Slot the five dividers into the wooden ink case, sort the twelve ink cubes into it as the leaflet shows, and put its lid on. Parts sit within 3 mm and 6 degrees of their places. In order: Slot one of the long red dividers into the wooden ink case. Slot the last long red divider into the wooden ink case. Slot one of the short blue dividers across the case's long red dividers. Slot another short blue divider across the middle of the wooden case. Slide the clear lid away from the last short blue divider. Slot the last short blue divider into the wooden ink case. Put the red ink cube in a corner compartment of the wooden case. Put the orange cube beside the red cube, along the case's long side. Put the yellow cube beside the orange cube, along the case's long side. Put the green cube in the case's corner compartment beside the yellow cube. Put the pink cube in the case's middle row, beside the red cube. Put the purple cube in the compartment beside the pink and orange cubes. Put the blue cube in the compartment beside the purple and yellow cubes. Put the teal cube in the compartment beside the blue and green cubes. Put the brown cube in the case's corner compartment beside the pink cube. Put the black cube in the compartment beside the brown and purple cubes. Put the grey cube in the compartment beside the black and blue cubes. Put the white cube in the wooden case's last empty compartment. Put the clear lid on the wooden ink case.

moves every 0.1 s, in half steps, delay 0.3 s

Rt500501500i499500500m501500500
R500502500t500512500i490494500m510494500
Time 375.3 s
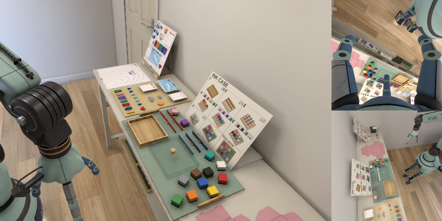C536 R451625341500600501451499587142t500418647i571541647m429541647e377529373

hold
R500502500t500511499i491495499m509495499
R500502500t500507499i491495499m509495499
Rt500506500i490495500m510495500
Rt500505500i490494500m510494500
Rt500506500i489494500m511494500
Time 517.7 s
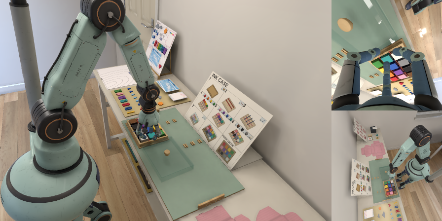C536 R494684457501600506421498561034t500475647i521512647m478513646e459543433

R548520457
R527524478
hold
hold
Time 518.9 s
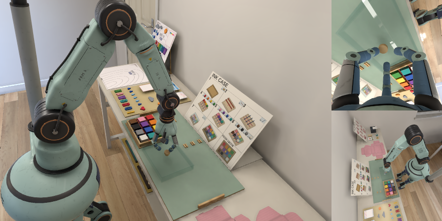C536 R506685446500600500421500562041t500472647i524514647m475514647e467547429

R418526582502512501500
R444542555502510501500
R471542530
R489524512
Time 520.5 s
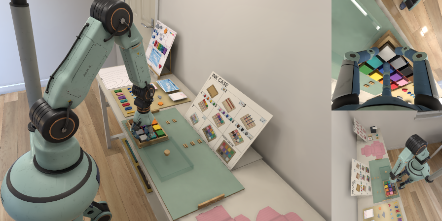C536 R481695471499600500430500571043t500471647i525515647m474514647e461550447

hold
Rt500505500i495497500
Rt500501499i498498499m503499499
Rt500504498i495497497m507496498
Rt500505498i494496497m508496498
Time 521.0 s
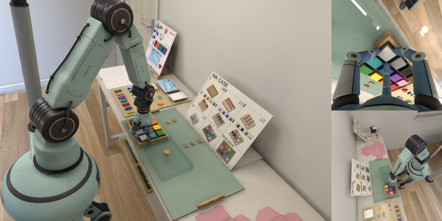C536 R481695471499600500430500571038t500474647i522513647m474514647e461551447

Rt500506498i494497497m508496498
Ri495498498
Rm505496498
Rt500504499i494497498m505496498
Rm506496498
R498504499
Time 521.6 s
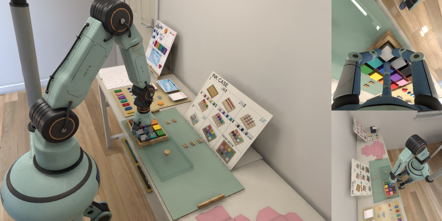C536 R481695471499600500430500571029t500479645i519511645m479513645e461550447

R497504497
hold
R495504496
hold
Rm506496498
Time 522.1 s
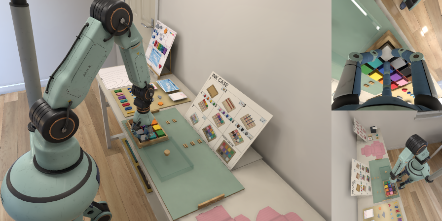C536 R481695471499600500430500571028t500480645i518511645m479513646e461550447

Rt500500499i498499499m504497499
Rt500495501i503502501m499500500
Rt500491502i507504502m497502501
Rt500491502i508505502m496503501
Rt500493501m496503501
Rt500497500i503502500
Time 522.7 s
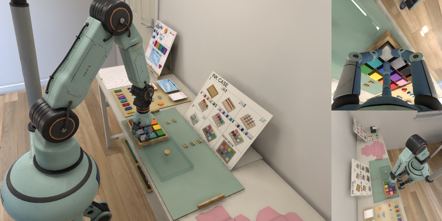C536 R481695471499600500430500571029t500479645i518510645m478512646e461550447

Rm496502501
Rt500501500
R500500500
R500498500
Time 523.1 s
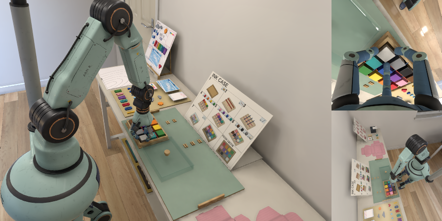C536 R481695470499600500430499571044t500469647i525515647m475515646e461550447

R500494500m500500501
R500492500m501499500
R500488500m502499500
R500484500m502499499
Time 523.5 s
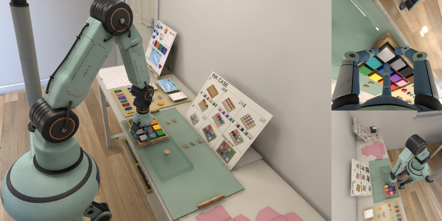C536 R481695470499600500430500571045t500470647i526515647m472516647e461550447

R500488500
hold
R500500500
hold
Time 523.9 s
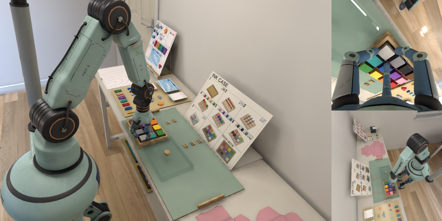C536 R481692470499600500430500571044t500471647i526515647m474515647e459548445

R498498499499500502500t500495500i504502500m496502500
R498494493488506505500t500486500i511507500m488507500
R501490487475514507500t500487500i511506500
R501492490479512506500m492505500
R501498496490504502500
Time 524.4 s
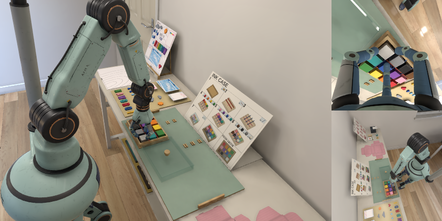C536 R480692470499600499430499571045t500470647i526515647m474515646e459548445

R500500497
hold
hold
R500508500
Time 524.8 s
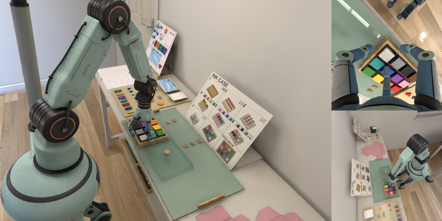C536 R480690468494599487435506576069t500457647i537521647m463521647e459549447

R500516500
R500516500
R500510500
R497506497
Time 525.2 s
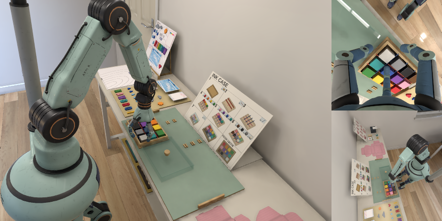C536 R480692468494599487435506575070t500457647i537521647m463522647e460550448

R497502495
R498502496
R500502497
hold
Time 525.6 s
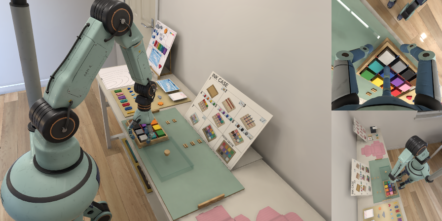C536 R480693467494599487435506576070t500457647i537521647m463522647e461551449

hold
R500498500m500499500
R500494500
R500486500
R498478499
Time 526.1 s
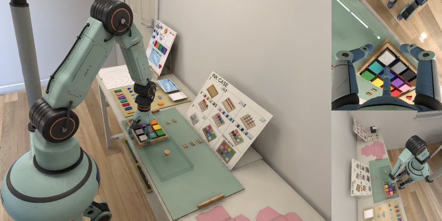C536 R480693467494599487435506576070t500457647i537521647m463522647e461551448

R498482499
R500492500
hold
hold
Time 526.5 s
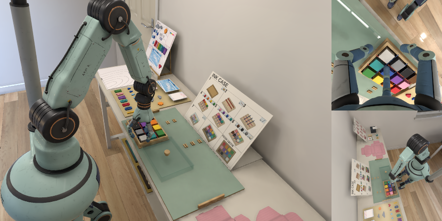C536 R480690467494599487435506576070t500457647i537521647m462521647e459548446

R500496503502494501500
R498494506505486504500
R496494510512470508500
R496498510519454511500
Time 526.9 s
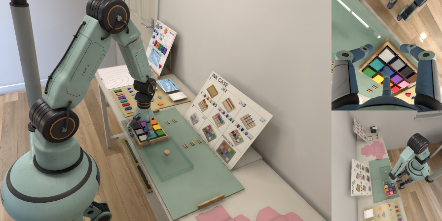C536 R480689467494599487433506574070t500457647i537521647m462521647e458548446

R496502510522446511500
R499506510523448510500
R499510507519462509500
R500512503512476505500
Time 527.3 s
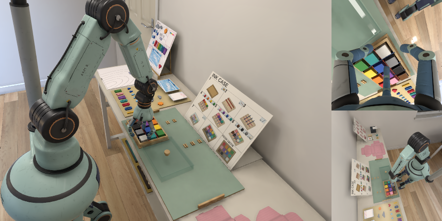C536 R479689470490599497414493551070t500457647i537521647m462521647e459547444

R500508503507488501500
hold
R498500499500500500500
hold
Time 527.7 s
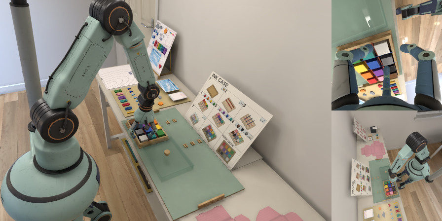C536 R479691471486599504406485532070t500457647i537521647m462521647e462549443

hold
R501508498
R501516498
R500516500
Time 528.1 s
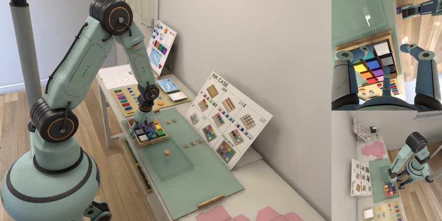C536 R479691471486599504406485532070t500457647i537521647m462521647e462549443

R500510500
R497504500
R494502500
R496500502
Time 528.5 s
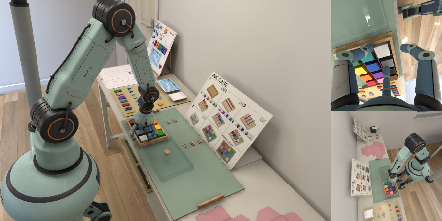C536 R479694471486599504406485532070t500457647i537521647m462521647e463551445

hold
hold
R500498500
R500496500
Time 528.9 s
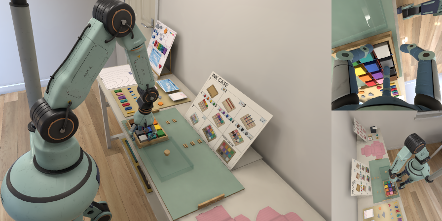C536 R478694471486599504406485532070t500457647i537521647m462521647e463551445

R500492500
R500484500
R500478500
R500484500
hold
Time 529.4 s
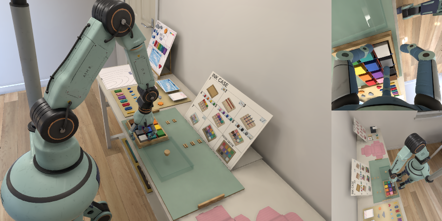C536 R478693471486599504406485532070t500457647i537521647m462521647e463550444

hold
R500500500
R501496498t500506500i495497500m505497500
R507482492498500499500t500512500i489494500m511494500
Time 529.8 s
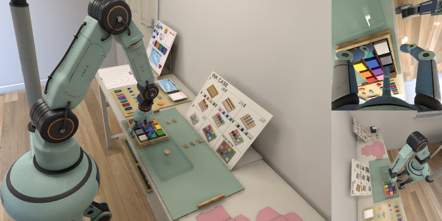C536 R478690471486599504406485532070t500457647i537521647m462521647e461548443

R519470482t500512500
R544472459498500496500t500512500i489494500m511494500
R568482440497500492500t500502499i497498499m503499499
R579492431496500489500t500506499i493496498m507496498
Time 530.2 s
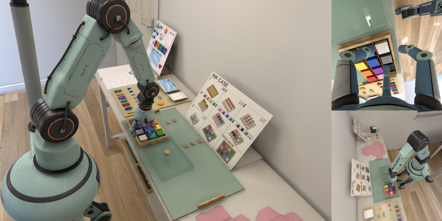C536 R480686469486599504406486532052t500467647i529517647m470517647e459546440

R582498428496500489500t500501500i499499500m501499500
R583500426496500489500t500505499i495497499m505497499
R579504431495500490500t500502501i499499501m501499501
R559514448495500490500t500502500i497499500m502499500
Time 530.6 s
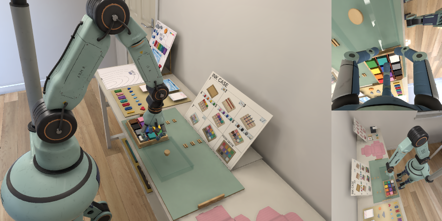C536 R496684455493600502406493532037t500473646i523513646m477513645e463545432

R535524469t500500501i500500501m500500501
R516518488
hold
hold
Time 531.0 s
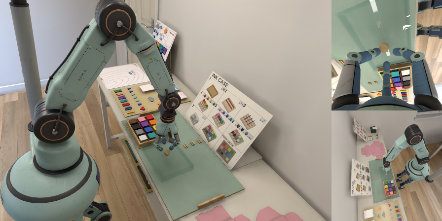C536 R509686443498600500405498532033t500475646i521512646m478512646e469548428

R500500500
R500502500
R500508500
R500516500
R500520500
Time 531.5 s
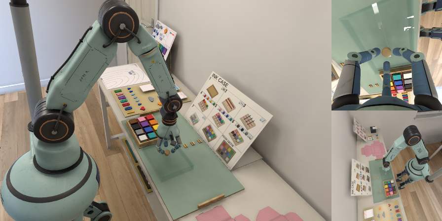C536 R509687443499600500405499532034t500475647i521512647m478512647e469548429

R500520500
R500516500
R500512500t500505500i495497500m504498500
R500508500
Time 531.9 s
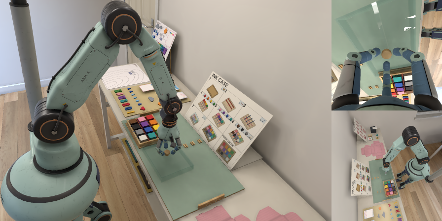C536 R509691443499600500405499532034t500475647i521512647m478512647e472551430

R500506500t500505500m504498500
Rt500505500i495497500m504498500
Rt500505500i495497500m504498500
Rt500500499i499500500m504498500
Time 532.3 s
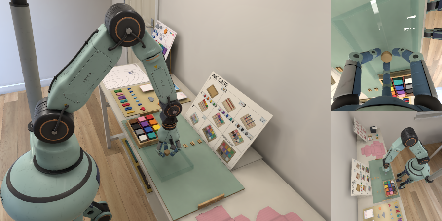C536 R509693443499600500405499532026t500479647i518510647m481511647e474552430

Rt500506497i493496496m506496497
Rt500515493i482489489m517490490
Rt500519491i478487486m521488487
hold
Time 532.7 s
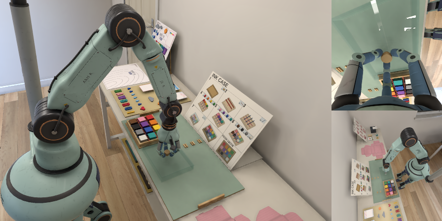C536 R509693443499600500405499532023t500480647i516510648m483510647e474552430

R500498500t500516492
R500492500
R500480500
R497456503
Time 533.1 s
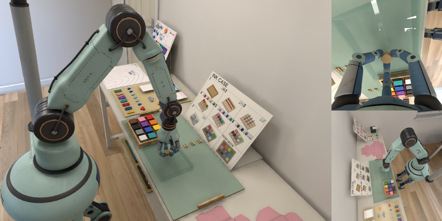C536 R509694443499600500405499532019t500482646i515509646m485509646e474552430

R490436515500502500500
R472442547t500518491i477486485m522487486
R454460580t500521489i475484482m524485483
R447482597500502500500t500523487i473483480m527484481
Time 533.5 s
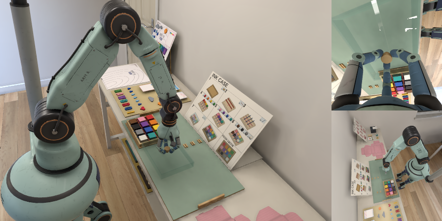C536 R509685444499600500405499533019t500482646i515509646m485509646e467547429

R445494603
R445498603502502501500
R445500603502502501500
R443506602502504501500
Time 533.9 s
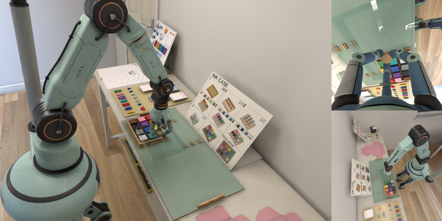C536 R498680464500600499406500534019t500483646i514509646m485509646e459544435

R446512596
R462524568
R480532538
R493522518
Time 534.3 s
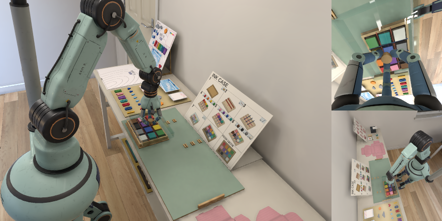C536 R486681485499600499407500536019t500483646i514509646m485509646e455546446

R499508504
hold
hold
hold
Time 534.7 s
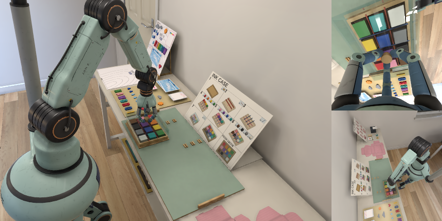C536 R483685491499600499407499536019t500483646i514509646m485509646e456549451

R500500500498498499500
R498502499498496499500
R498506499
R500510500
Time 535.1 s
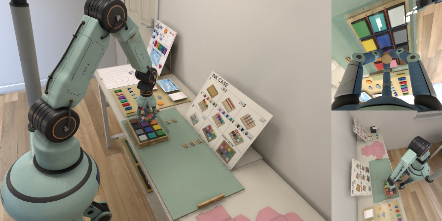C536 R483686490499600499406500535019t500483646i514509646m485509646e456550451

R500510500i474482481
R500510500
R498508499
R500506500
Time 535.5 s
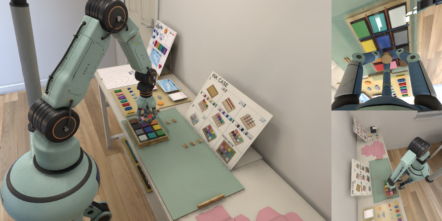C536 R483687490500600499406500534019t500483646i514509646m485509646e456550452

R500506500
R500508500
R500510500
R500510500
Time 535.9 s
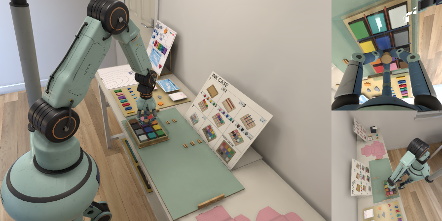C536 R483689490500600499406500534019t500483646i514509646m485509646e457551453

R500510500
R500510500
R500508500
hold
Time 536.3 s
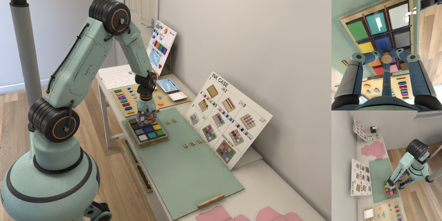C536 R483692490500600499406500534019t500483646i514509646m485509646e458553454

R500498500
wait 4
R500500500
Rt500517492i480485487m521487487
Rt500506497i493495496m507495496
R500498500t500499500i501500500m499500500
Rt500497500i503502500m497502500
